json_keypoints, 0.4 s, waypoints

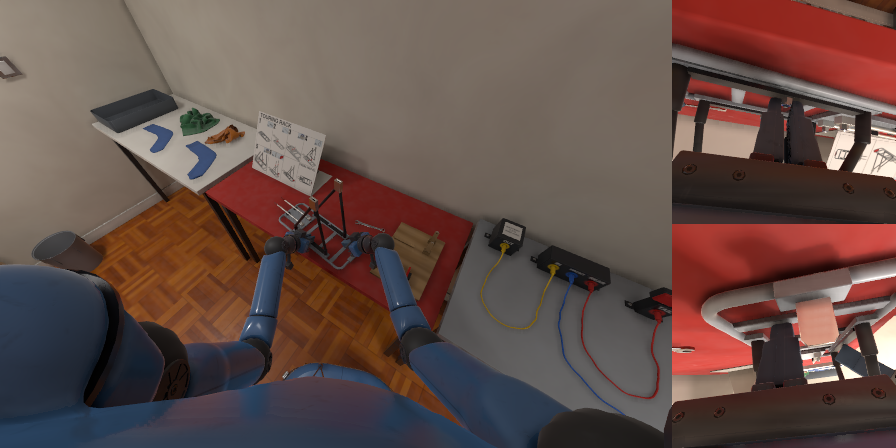R 615 59 24, 38 59 -71, -84 55 0, 0. L 612 208 34, 69 -28 -67, 37 93 0, 9. Base. Camera 102 12 805, 61 10 -78, 17 -99 0
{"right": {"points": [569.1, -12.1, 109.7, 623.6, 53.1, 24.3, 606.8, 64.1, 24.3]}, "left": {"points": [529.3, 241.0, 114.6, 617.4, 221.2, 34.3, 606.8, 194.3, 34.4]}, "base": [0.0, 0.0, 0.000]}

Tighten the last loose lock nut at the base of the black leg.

{"right": {"points": [569.7, -11.0, 103.2, 623.5, 53.7, 17.0, 606.4, 64.8, 17.2]}, "left": {"points": [560.3, 280.3, 113.1, 621.0, 214.0, 33.0, 604.9, 202.2, 33.0]}}
